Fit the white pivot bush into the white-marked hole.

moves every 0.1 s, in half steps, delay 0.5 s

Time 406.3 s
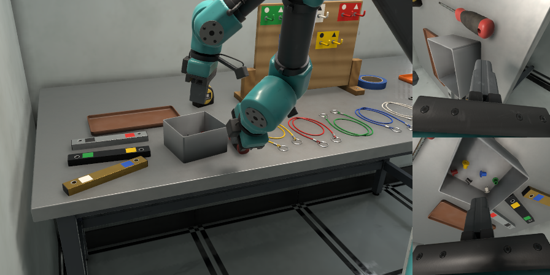C526 R497586479487599504475500403000 L523602460481571568519571432000

R488522500498522496500 L494512506
R476540502495540493500 L489522512
R467552502493556492500 L484530516
R464562503493564492500 L483536518
R463560504493562492500 L483534518
R463560504493558492500 L482528520
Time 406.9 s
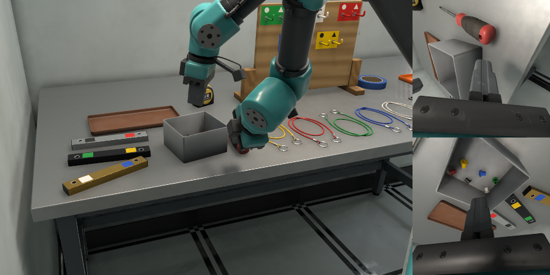C526 R495589479487599504469500405000 L523604463481571568518571432000

R468554503496548495500 L485520519
R475546504498530496500 L488512516
R482536503498514499500 L490504513
R489526503 L492500509
R495518501 L496500507
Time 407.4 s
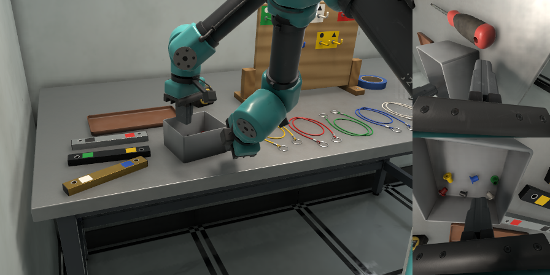C526 R487602480497600502429499429000 L519611467481571568518571432000

R497512501
R498508499 L499500502
hold
hold
hold
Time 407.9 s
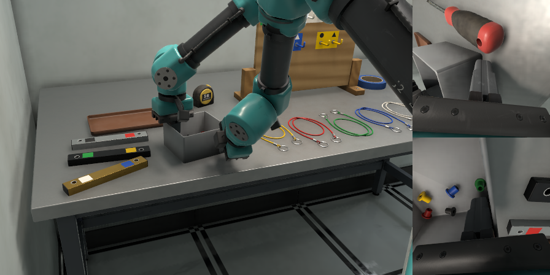C526 R481614481500600500414500450000 L516614471481571568518571432000

R504506498499500497500
R506504497498500492500
R511504497496498486500
R516504496495498481500
R519504495495500481500
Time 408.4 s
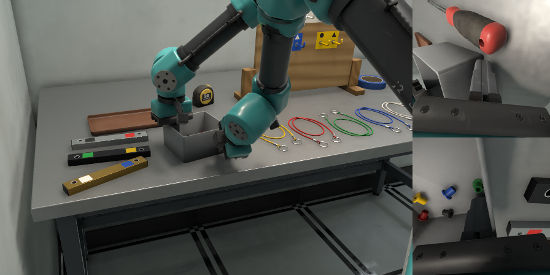C526 R480614481499600500414500450000 L516614471481571568518571432000

R517504494
R519506495499500495500
R519506495
R516504496
R512502495500500500512
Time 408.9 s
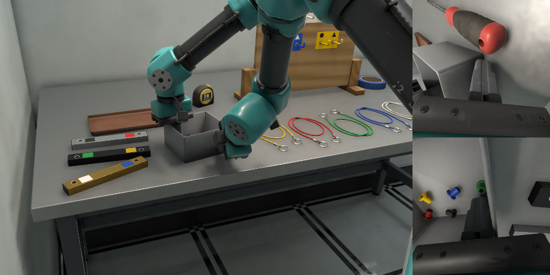C526 R482614481508600498414506449000 L516614471481571568518571432000

R508496498499502502500
R503486499500508504500
R499478502503522518500
R496474502505536531500
R498474503506546538500
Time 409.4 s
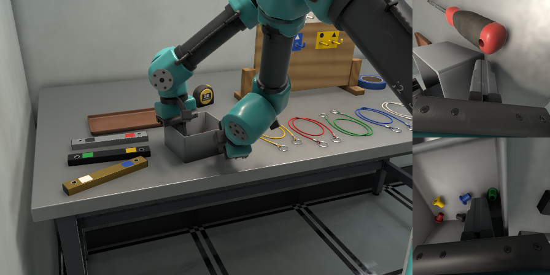C526 R486614479513599497414510449000 L516614471481571568518571432000

R495474504507550541500
R498476503506540533500
R499484502503526523500
hold
R500498500
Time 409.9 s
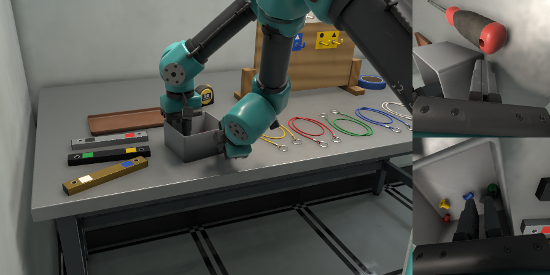C526 R487610480496600499405496468012 L516614471481570568518571432000

hold
hold
R499510502497504501500 L503498490498500499500
R496520502495510501500 L507496476497500498500
R496528502492514502500 L509490457495500497500
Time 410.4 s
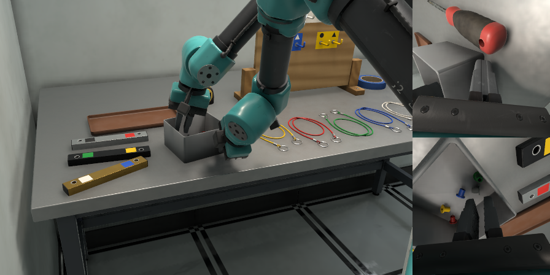C526 R487605480476597506403476493012 L516614471481571568518571432000

R495534504492518502500 L512482435493500496500
R496532502493514501500 L514476416493500496500
R496526500495508501500 L513470401493500496540
R496514500 L509466395493500496540
R497508501 L507462391493498496540
R499504502 L503458389493494496540
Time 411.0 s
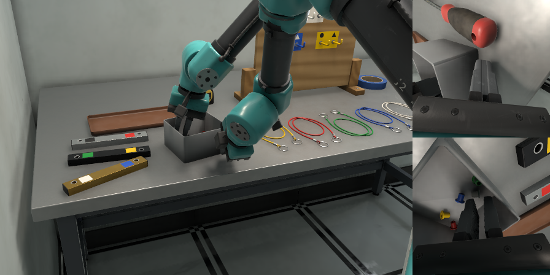C526 R486609481475597504403475500012 L517613466482572567519569430000

R500502500500500500497 L498456386495492497538
R500500500 L496452382499492497500
R500500500500500500497 L492448380501490498500
L489448390501488498500
R500500500500500500497 L487454405502490501500
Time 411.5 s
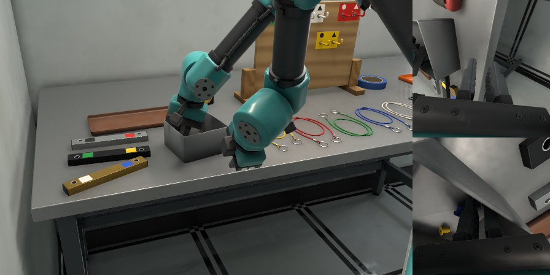C526 R485615481475597502404474508012 L520603436484577562522563426027

L491466431502492501500
L494480458502494501500
L497490482
L499498495500498500500
hold
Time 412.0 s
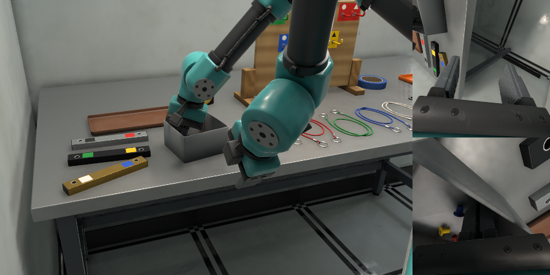C526 R485615481475597502404474508003 L518591408481578560530563428060

hold
hold
R502494501
R504486500
R507468499
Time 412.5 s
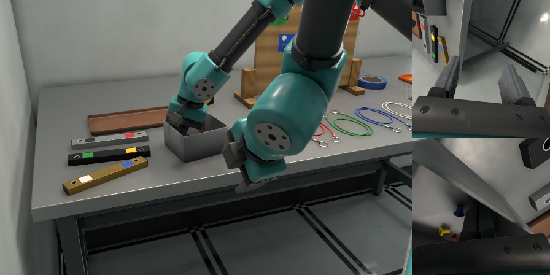C526 R485615481475597502404474508001 L517586398478577560533564430060

R510450499
R513430498
R512422495500498500500
R501426487502480501500
R484444475502460504500
R465468464503442506500
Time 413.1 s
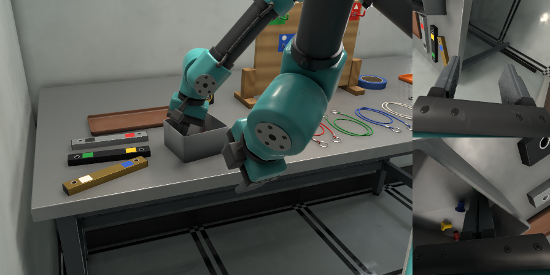C526 R486610481475597502404474508001 L517586398477577560533564430060

R453488457505428507500
R447500451505422507500
R445502450505420507500
R443504451505418507500
R440502447506416510500
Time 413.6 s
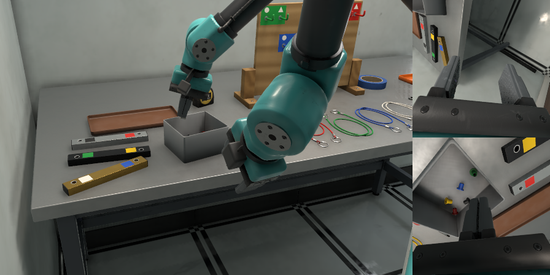C526 R486593478473596499404473493001 L517586398477577560533564430060

R438502444506410510500
R437506441506404510500
R434514437506400510500
R441526441506406510500
R451536449504420509500
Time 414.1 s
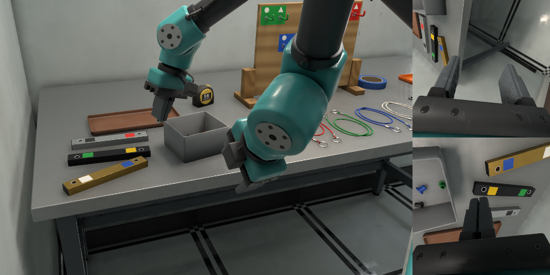C526 R470592464473594481441468426001 L517586398477577560533564430060

R460544457504432509500
R466546462505442507500
R473538471503454506500
R481528480502468504500
R490516490501482503500
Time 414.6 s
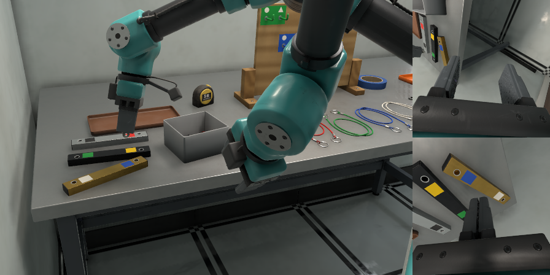C526 R454596447487593467523470407001 L517586398477577560533564430060

hold
hold
hold
R501506498
R502514497
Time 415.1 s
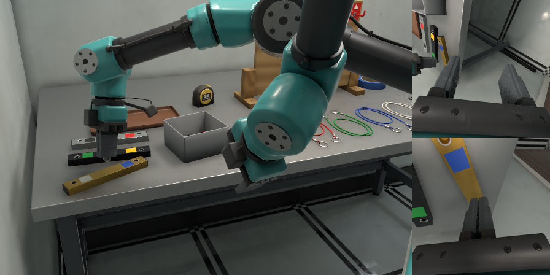C526 R447605440497594466561474425001 L517586398477577560533564430060

R502522497
R503524499
R503518499
R500508500
hold
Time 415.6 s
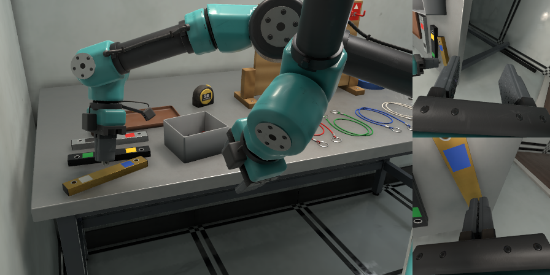C526 R446607439497594465563475427001 L517586398477577560533564430060

R500502500500500500511
hold
hold
hold
R500498500500500500511
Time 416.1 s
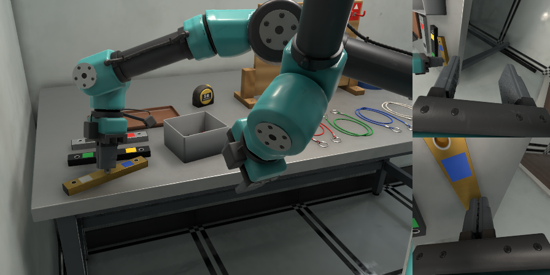C526 R447611439497594465563475427001 L517586398477577560533564430060

R501494503
R500488504500504500500
R502484504504520500500
R506482501508538502500
R511486497510558506500
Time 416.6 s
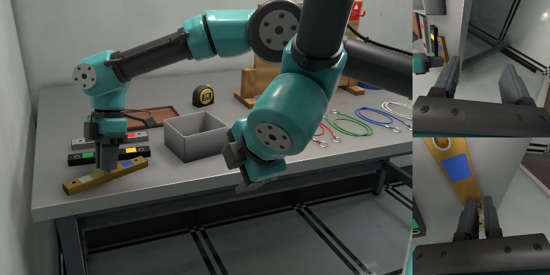C526 R447611439497594465563475427016 L517586398477577560533564430060

R510494494512570507500
R509496489513568505500
R508500491511560504500
R507500492510558506500
R504500493509556505500
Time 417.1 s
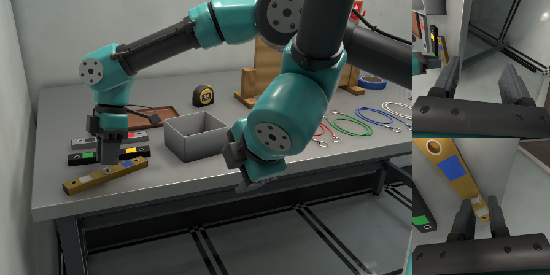C526 R448608439490595471547479414023 L517586398477577560533564430060

R502502492509554505500
R502502492509554505500
R502502492510554503500
R501508494511556504500
R500512496510556506500
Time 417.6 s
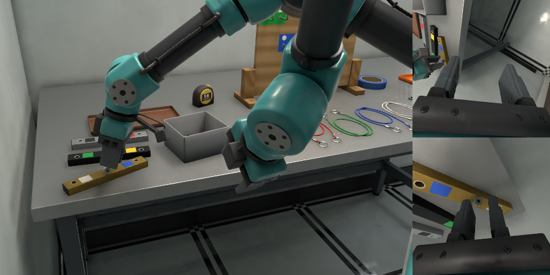C526 R450607437474596493490490401023 L517586398477577560533564430060

R499512495509552505500
R499508495507538504500
R499506497503524502500
hold
hold
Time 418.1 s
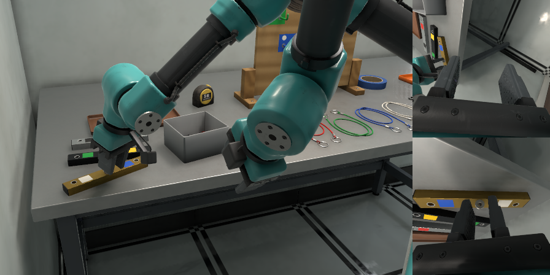C526 R451609436473595517443498418023 L517586398477577560533564430060

hold
R499504502
R498508503
R498512503500502500500
R498514503
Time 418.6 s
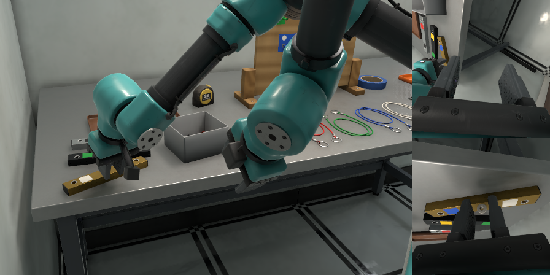C526 R450610435477593527424500435023 L517586398477577560533564430060

R497514505
R497512505
R499510502
R499506502
hold
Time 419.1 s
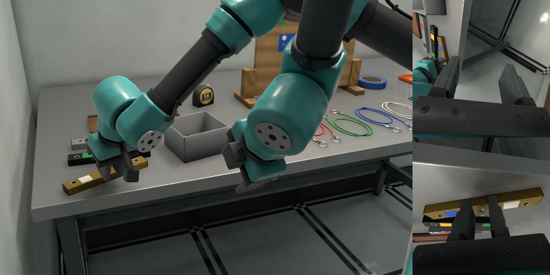C526 R450612435477593527424500435023 L517586398477577560533564430060

hold
R500500500500500500496
hold
hold
R500500500500500500496
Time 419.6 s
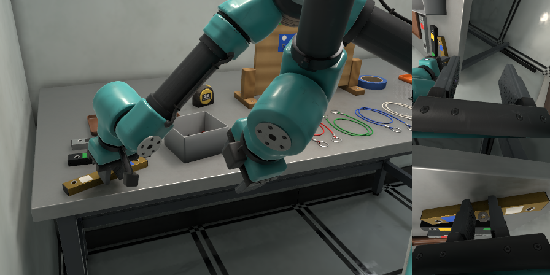C526 R450615436477593527424500435023 L517586398477577560533564430060

hold
R500500500500500500496
hold
hold
hold
hold
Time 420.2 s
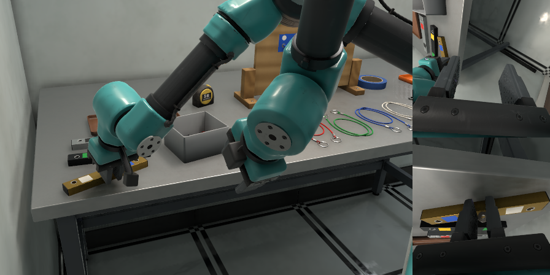C526 R450615436477593527424500435016 L517586398477577560533564430060

R500494500
R498486499500502500500
R498476496493508501500
R494472494486514501500
R488478493471526502500
R482486492457540503500
R480490491450546504500
R478492490447546504500
R475494491445548503500
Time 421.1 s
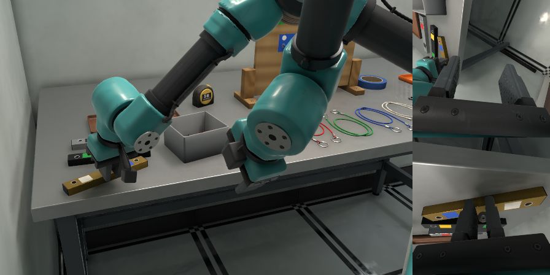C526 R449611436478594525421497439015 L517586398477577560533564430060

R477496492445548503500
R479496493447548504500
R477494496446548506500
R476494498444550505500
R479496497445548503500
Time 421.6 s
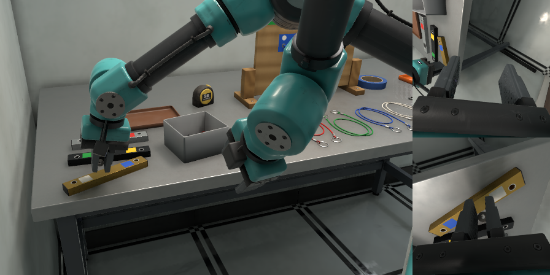C526 R444608433478598496406478473015 L517586398477577560533564430060

R480496498447548504500
R481498501447548504500
R483502502451544505500
R485508503460536505500
R492508502476522502500
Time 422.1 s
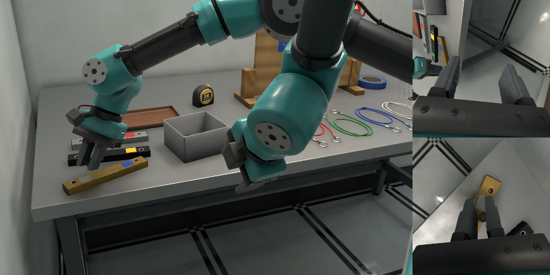C526 R438606432464585461408475531015 L517586398477577560533564430060

R499508502488508500500
hold
hold
R500500500
hold
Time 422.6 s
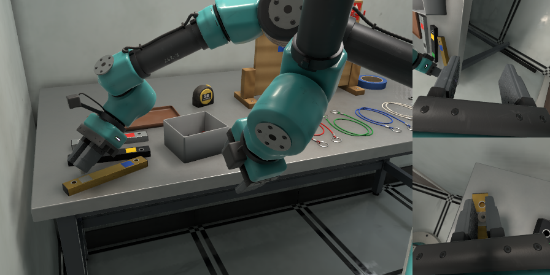C526 R432606431442562447431496572015 L517586398477577560533564430060

R500502500500502500508
R499502497
R496500495
R495502493
R493502492
R493502492
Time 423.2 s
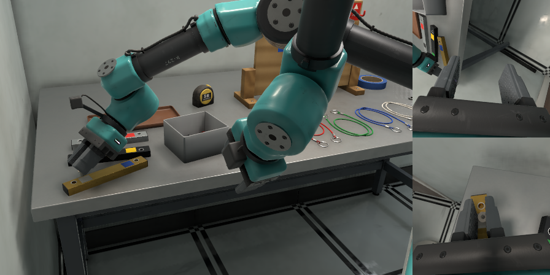C526 R432607431440559446433500575015 L517586398477577560533564430060

R493502492
R492504493
R493504492
R495502493
R494500494
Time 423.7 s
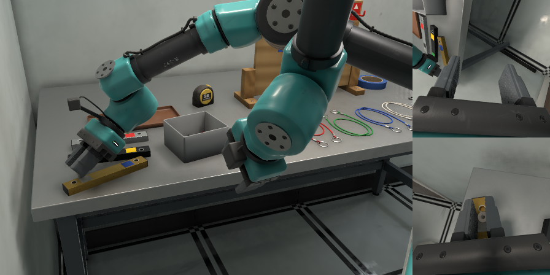C526 R431607430439559447434500575015 L517586398477577560533564430060

R496504495
R498506496
R499506497
R500506500
R500506500
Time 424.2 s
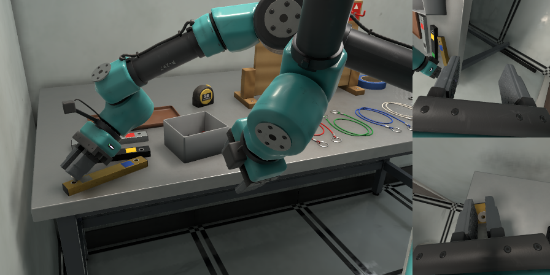C526 R429608428439559447434500575015 L517586398477577560533564430060

R500506500
R500506500
R500506500
hold
hold
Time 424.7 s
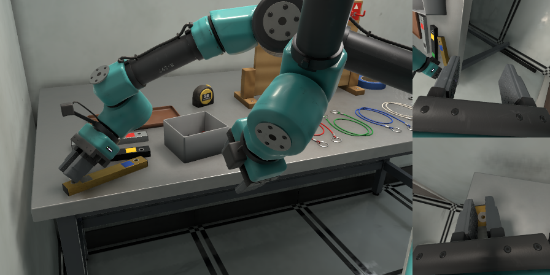C526 R429609427439559447434500575015 L517586398477577560533564430060

R500500500500500500510
R500500500500500500507
hold
hold
hold
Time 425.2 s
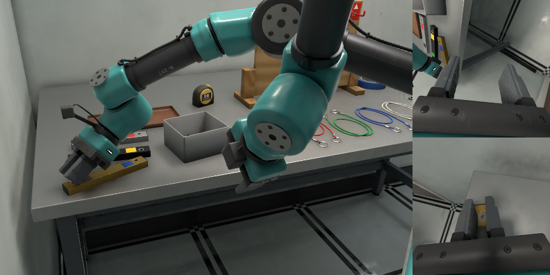C526 R429611427439559447434500575015 L517586398477577560533564430060

R500496500
R500492500
R499490502
R499494502500500500490
R500498500
R500502500
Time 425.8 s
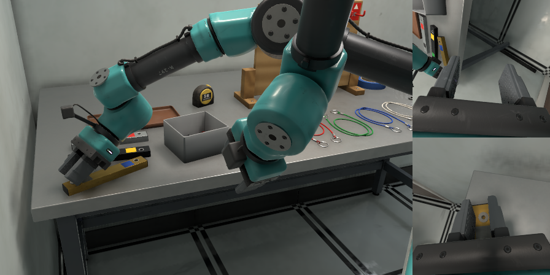C526 R429611427439559447434500575022 L517586398477577560533564430060

R500506500
R500510500
R500508500
R500506500
hold
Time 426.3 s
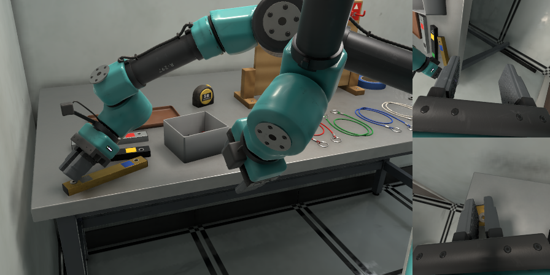C526 R429609427439559447434500575012 L517586398477577560533564430060

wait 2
R502494501501498498540
R508480507505498496540
R523452520510500490540
R538434533515502481533
R550424545521502475500
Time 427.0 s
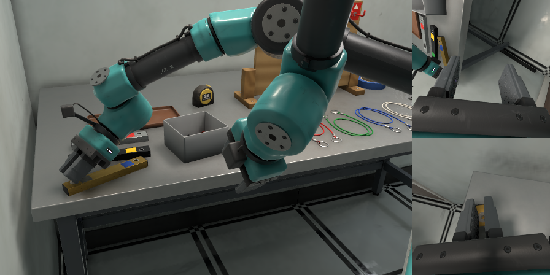C526 R428610427439558447434500575012 L517586398477577560533564430060

R555430550525500473500
R545442542520500477500
R530462528513500485500
R515482513508500491500
hold
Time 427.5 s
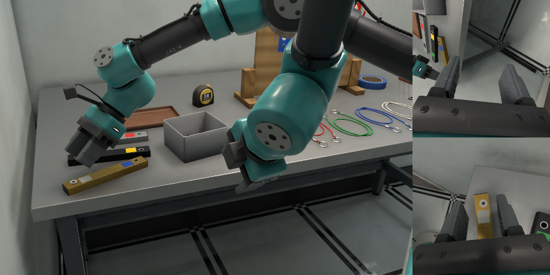C526 R436598434447571454434500575054 L517586398478577560533564430060

R502500501
hold
R500500500
hold
hold
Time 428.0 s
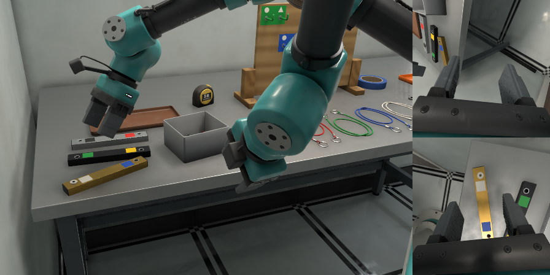C526 R443589440457582462434500575060 L517586398477577560533564430060

hold
hold
hold
hold
hold
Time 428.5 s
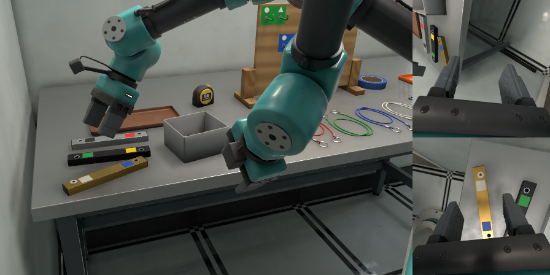C526 R444589441457582462434500575060 L517586398477577560533564430060

hold
hold
hold
hold
